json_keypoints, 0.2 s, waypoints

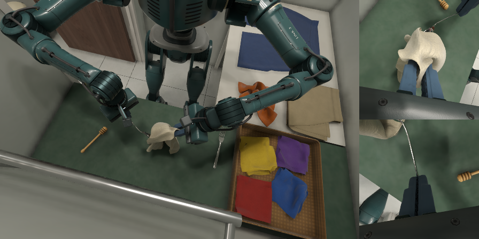R 437 -119 945, 1 0 -100, 79 -61 1, 1. L 484 66 1003, 15 -65 -74, -97 -23 0, 9. Base. Camera 638 89 1530, -36 -2 -93, -17 99 5
{"right": {"points": [435.9, -119.4, 1064.8, 428.1, -112.8, 944.8, 445.1, -125.9, 944.9]}, "left": {"points": [465.6, 144.2, 1092.4, 470.0, 63.0, 1003.1, 497.8, 69.5, 1003.0]}, "base": [0.0, 0.0, 0.000]}

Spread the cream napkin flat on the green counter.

{"right": {"points": [440.9, -125.9, 1055.1, 433.5, -120.6, 935.0, 450.7, -130.7, 935.2]}, "left": {"points": [473.0, 141.8, 1099.6, 474.1, 63.4, 1007.8, 498.9, 67.8, 1007.8]}}
